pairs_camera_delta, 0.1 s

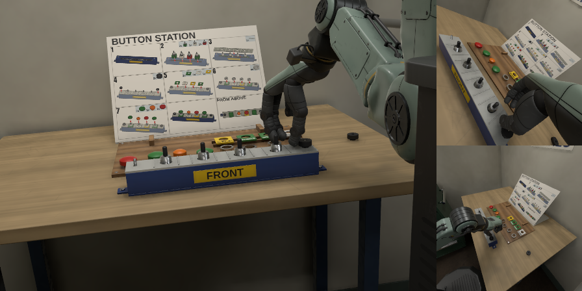R 138 -20 951, 6 96 29, -55 -21 81, 29, tips 22 35 148, 30 83 150, 8 82 150, -13 48 80. Base. Camera 331, -7 -95 -29

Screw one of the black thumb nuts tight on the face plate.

position x=+2 y=-3 z=+7 rotation rx=+0.2 ry=-0.1 rz=-0.1 grip=+2 thumb thumb_x=-6 thumb_y=-2 thumb_z=+0 index index_x=+0 index_y=+0 index_z=+0 middle middle_x=+0 middle_y=+0 middle_z=+0 ring ring_x=+0 ring_y=+1 ring_z=+0 | base forward=+0 left=+0 turn_left=+0.0
